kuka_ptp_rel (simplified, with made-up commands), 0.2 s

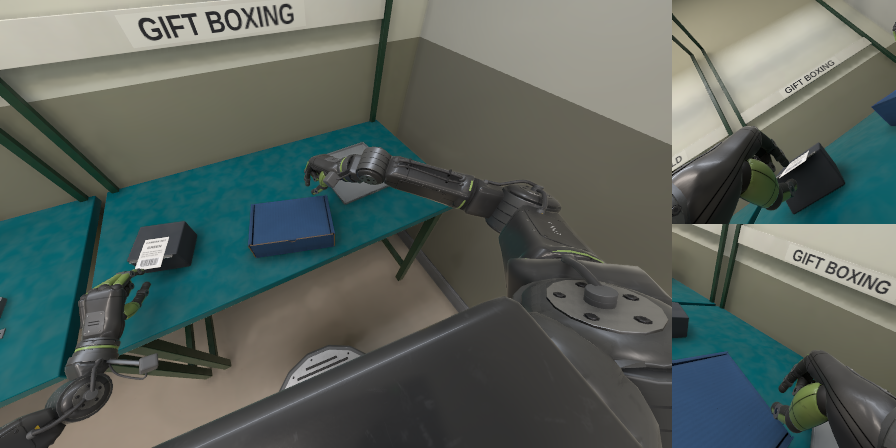R joints 53 49 -62 104 46 -38 43, 559 -122 128, 21 37 -91, 89 30 33, 6, tips 15 31 124, 15 62 125, 7 43 75, -10 41 66, -22 39 60. L joints 1 77 -52 112 -86 -51 147, 444 331 81, 81 -15 -56, -55 10 -83, 9, tips 15 -30 124, 16 -65 125, 6 -43 74, -10 -40 66, -22 -39 59. Torso joints 425. Base. Head -20 53. Camera 91 -25 585, 56 -21 -80, -35 -94 0

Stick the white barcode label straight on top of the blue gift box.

R: GRIP(6.1)
L: PTP_REL {A1 1.41, A2 -1.70, A3 0.50, A4 -1.50, A5 -0.17, A6 1.64, A7 0.06}
L: GRIP(9.9)
L: SET_thumb({thumb_x 0.1, thumb_y 4.6, thumb_z 1.0})
L: SET_index({index_x -0.9, index_y -4.4, index_z 0.8})
L: SET_middle({middle_x 0.0, middle_y -1.0, middle_z 2.0})
L: SET_ring({ring_x 0.0, ring_y 0.0, ring_z 2.7})
L: SET_little({little_x 0.0, little_y 0.0, little_z 1.0})
